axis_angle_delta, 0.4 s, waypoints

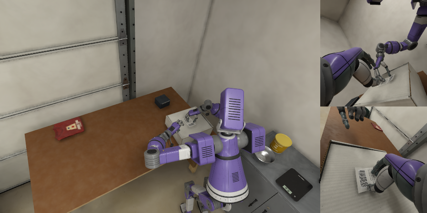R 479 28 128, -8 5 -100, 41 91 1, 36, tips 15 22 124, 21 72 125, 4 73 125, -12 72 122. L 371 181 207, 41 -69 -59, -30 51 -80, 40, tips 14 -20 124, 21 -74 125, 4 -74 125, -13 -75 122. Base. Camera -490 698 1390, 67 -25 -70, -28 -96 8

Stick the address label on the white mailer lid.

right position: -1.0 -0.2 -0.4; rotation: -0.78 0.63 -0.02 1.0; gripper: 3.5; thumb: 0.0 0.0 0.0; index: 0.0 0.0 0.0; middle: 0.0 -0.1 0.0; ring: 0.0 0.0 0.0
left position: 0.1 -0.1 0.0; gripper: 4.0; thumb: 0.0 0.0 0.0; index: 0.0 0.1 0.0; middle: 0.0 0.0 0.0; ring: 0.0 0.0 0.0
base: 0.0 0.0 0.0
